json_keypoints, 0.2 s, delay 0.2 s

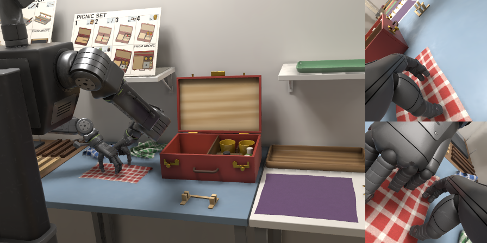R 505 -35 828, 0 1 -100, 11 99 1, 53, tips 12 7 104, 20 72 105, 5 72 105, -8 34 56, -18 33 50. L 418 -23 829, 0 0 -100, 6 100 0, 53, tips 12 -7 105, 20 -72 105, 5 -72 105, -8 -34 55, -18 -33 50. Base. Camera -907 -795 1468, 91 31 -29, 29 -95 -8
{"right": {"points": [505.4, -35.8, 947.6, 500.8, -71.1, 827.4, 508.8, 1.0, 827.8], "thumb": [12.4, 6.8, 104.1], "index": [20.0, 71.8, 105.2], "middle": [5.3, 72.1, 105.0], "ring": [-8.3, 33.8, 55.7], "little": [-17.8, 33.0, 50.2]}, "left": {"points": [418.1, -22.4, 949.1, 420.5, 13.7, 829.0, 416.0, -59.3, 829.2], "thumb": [12.3, -6.7, 104.6], "index": [19.7, -72.3, 105.2], "middle": [4.9, -72.4, 105.4], "ring": [-8.3, -34.1, 55.5], "little": [-17.8, -32.6, 49.8]}, "base": [0.0, 0.0, 0.000]}

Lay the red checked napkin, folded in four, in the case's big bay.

{"right": {"points": [505.3, -33.5, 946.1, 501.6, -69.1, 825.8, 508.1, 3.5, 826.3], "thumb": [12.4, 6.6, 104.1], "index": [20.0, 72.0, 105.2], "middle": [5.2, 72.3, 105.0], "little": [-17.6, 33.0, 50.3]}, "left": {"points": [416.7, -24.1, 946.7, 419.9, 11.9, 826.6, 413.6, -60.8, 826.8], "index": [19.7, -72.7, 105.3], "middle": [4.9, -72.2, 105.3], "ring": [-8.3, -34.1, 55.0], "little": [-17.2, -32.7, 49.1]}, "base": [0.1, -0.2, 0.000]}
